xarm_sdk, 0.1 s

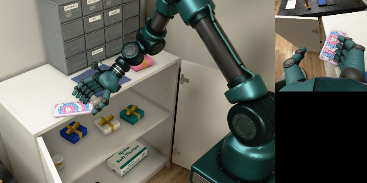R 216 -542 847, 81 -13 -57, -16 -99 0, 90, tips 0 -55 144, 35 53 147, 12 53 147, -12 53 147, -35 53 147. Camera 729 241 1542, -57 -58 -57, -72 70 0
arm.set_servo_cartesian([216.2, -541.8, 847.2, -179.9, -54.9, -9.0])
arm.set_gripper_position(605)
arm.move_thumb(0.0, -54.9, 144.2)
arm.move_index(34.5, 53.1, 146.5)
arm.move_middle(11.5, 53.1, 146.5)
arm.move_ring(-11.5, 53.0, 146.5)
arm.move_little(-34.5, 53.1, 146.9)

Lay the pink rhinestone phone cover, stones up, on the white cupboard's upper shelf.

arm.set_servo_cartesian([219.0, -544.8, 860.2, -181.9, -54.7, -7.9])
arm.set_gripper_position(586)
arm.move_thumb(0.0, -53.9, 144.2)
arm.move_index(34.5, 52.1, 146.5)
arm.move_middle(11.5, 52.0, 146.5)
arm.move_ring(-11.5, 52.0, 146.5)
arm.move_little(-34.5, 54.1, 146.9)
